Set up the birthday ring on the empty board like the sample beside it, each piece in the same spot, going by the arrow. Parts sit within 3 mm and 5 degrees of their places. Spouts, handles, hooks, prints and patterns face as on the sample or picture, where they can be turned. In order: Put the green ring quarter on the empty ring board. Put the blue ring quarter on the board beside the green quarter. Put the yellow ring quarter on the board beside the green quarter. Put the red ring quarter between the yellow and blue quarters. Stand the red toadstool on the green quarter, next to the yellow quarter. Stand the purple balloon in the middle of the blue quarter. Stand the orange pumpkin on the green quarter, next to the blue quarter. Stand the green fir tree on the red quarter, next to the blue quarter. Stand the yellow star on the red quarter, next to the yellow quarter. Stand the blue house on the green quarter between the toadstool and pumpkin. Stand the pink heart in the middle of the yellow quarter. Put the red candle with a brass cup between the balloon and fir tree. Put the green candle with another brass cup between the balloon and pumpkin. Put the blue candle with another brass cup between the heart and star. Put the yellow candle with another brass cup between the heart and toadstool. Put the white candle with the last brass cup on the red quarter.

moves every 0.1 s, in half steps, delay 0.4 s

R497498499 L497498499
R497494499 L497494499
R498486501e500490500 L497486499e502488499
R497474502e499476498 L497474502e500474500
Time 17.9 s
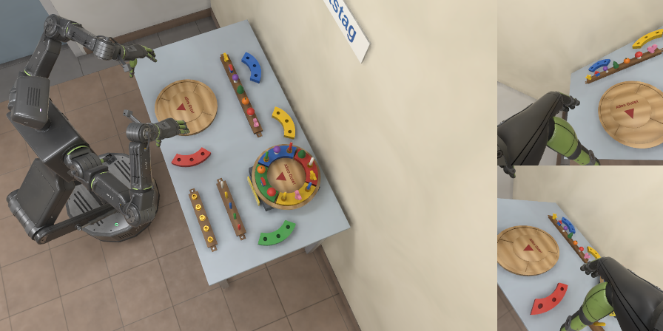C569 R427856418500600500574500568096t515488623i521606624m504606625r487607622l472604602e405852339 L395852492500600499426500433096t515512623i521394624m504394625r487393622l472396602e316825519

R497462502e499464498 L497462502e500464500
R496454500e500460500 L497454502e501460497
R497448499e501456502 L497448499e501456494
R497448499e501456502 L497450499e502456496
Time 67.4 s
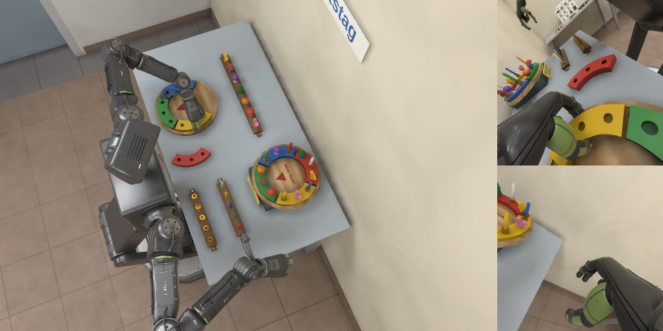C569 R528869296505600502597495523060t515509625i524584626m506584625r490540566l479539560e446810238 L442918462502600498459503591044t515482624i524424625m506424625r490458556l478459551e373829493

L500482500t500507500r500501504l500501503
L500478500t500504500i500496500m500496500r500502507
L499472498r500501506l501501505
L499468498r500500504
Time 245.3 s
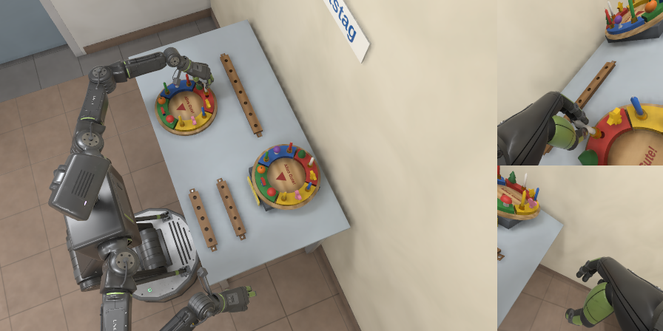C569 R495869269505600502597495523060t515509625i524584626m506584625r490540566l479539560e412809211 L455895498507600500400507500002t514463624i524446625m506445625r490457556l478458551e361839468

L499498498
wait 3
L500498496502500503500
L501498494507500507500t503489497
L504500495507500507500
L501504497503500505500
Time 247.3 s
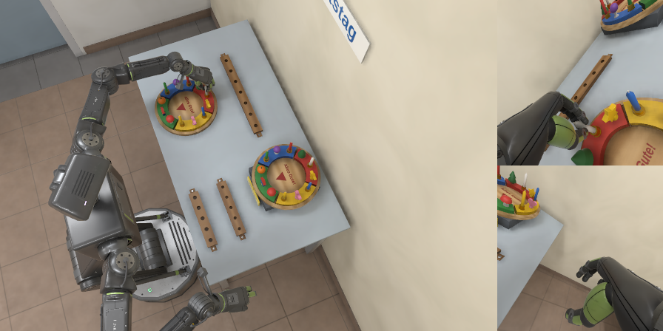C569 R495869269505600502597495523060t515509625i524584626m506584625r490540566l479539560e412809211 L456901498502600504400502500002t514463624i524446625m506445625r490457556l478458551e363841468

L499498498t501494498i499504499m500502499
L499496498t500501500i500501500m500501500
L499494498t500502500i500498500m500498500
L498490501t500504500i500496500m500496500
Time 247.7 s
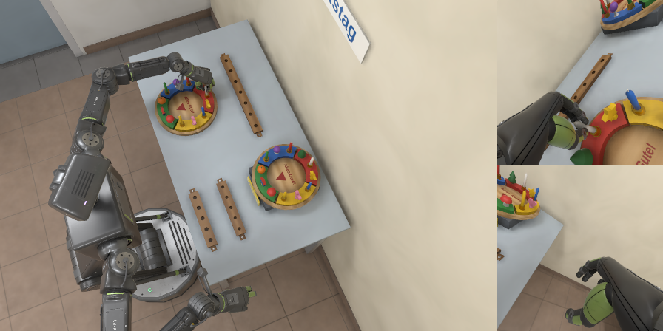C569 R495869269505600502597495523060t515509625i524584626m506584625r490540566l479539560e412809211 L456901498502600504400502500002t514463624i524446625m506445625r490457556l478458551e363841468

L498484501t500510500i500489500m500488500r500501502l500501501
L497478499t501522500i500476500m500474499r500500504l501502505
L499468498t501523500i500474500m500479500r500501505l500501503
L499458498m500483500r500501503l501502505
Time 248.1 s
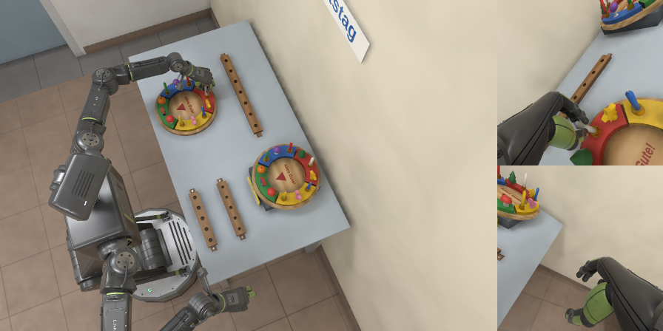C569 R495869269505600502597495523060t515509625i524584626m506584625r490540566l479539560e412809211 L456901498502600504400502500005t514465624i524445625m506445625r490457556l478458551e363841468

L499444498r500503504l500500503
L497430502m501496500r500502504l500500502
L481416512r500501504l500500502
L460412523
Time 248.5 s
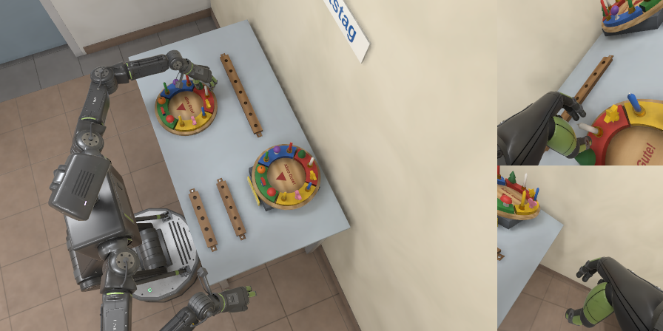C569 R495869269505600502597495523060t515509625i524584626m506584625r490540566l479539560e412809211 L455897498502600504400502500045t515483625i524424625m506423625r490458560l478459554e362839468

L439422535r500500502
L427436545l501500501
L417450552
L413462554
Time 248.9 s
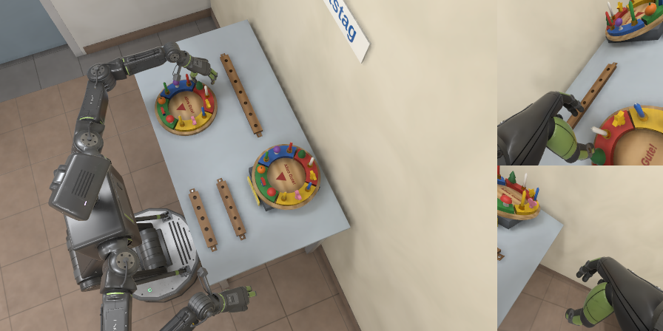C569 R495869269505600502597495523060t515509625i524584626m506584625r490540566l479539560e412809211 L454883499502600504400502500060t515491624i524416625m506416625r490460564l478460557e360835469

L415470553l500501501
L420474549
L432476542
L446480534
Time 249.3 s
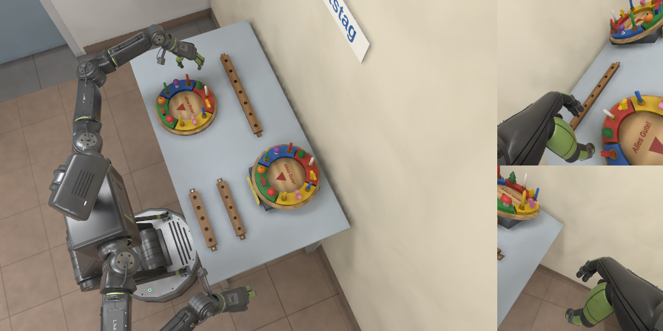C569 R495869269505600502597495523060t515509625i524584626m506584625r490540566l479539560e412809211 L439868508503600504400503500060t515491624i524416625m507416625r490460566l478460559e352830469

L459486525
L469490519
L485492509
hold
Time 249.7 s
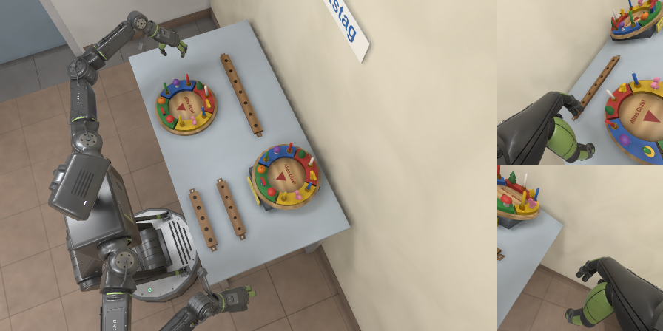C569 R494869269505600502597495523060t515509625i524584626m506584625r490540566l479539560e412809211 L422863519503600504400503500060t515491624i524416625m507416625r490460566l478461560e346827468

hold
L501498497
hold
hold
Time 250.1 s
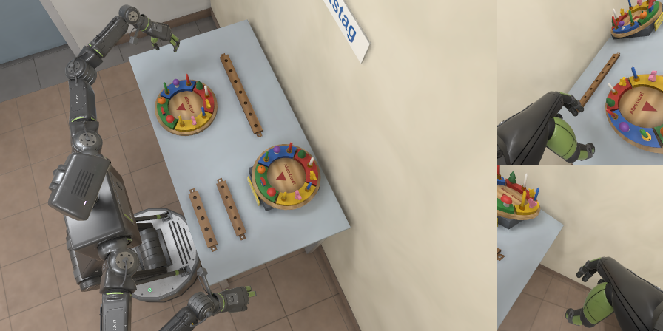C569 R494869269505600502597495523060t515509625i524584626m506584625r490540566l479539560e412809211 L415861524503600504400503500060t515491624i524416625m507416625r490460566l478461560e345826468

hold
hold
hold
hold
